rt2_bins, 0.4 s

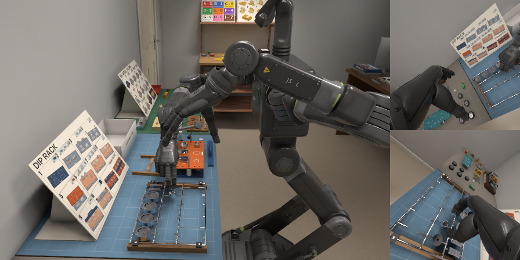R 384 236 93, 0 0 -100, 0 100 0, 42, tips 15 18 124, 23 75 126, 7 75 125, -10 41 66, -21 40 59. L 305 474 370, 0 0 -100, -100 0 0, 96, tips 15 12 123, 21 -106 124, 4 -106 125, -13 -107 122, -28 -104 102. Base. Camera 273 1121 687, 3 -91 -42, -100 -4 0

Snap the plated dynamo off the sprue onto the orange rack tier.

0 128 128 124 128 128 128 161 128 132 128 128 123 128 128 124 128 128 128 128 128 128 128 128 128 128 128 128 128 0 128 128 128 128 128 128 128 128 128 128 128 128 128 128 128 128 128 128
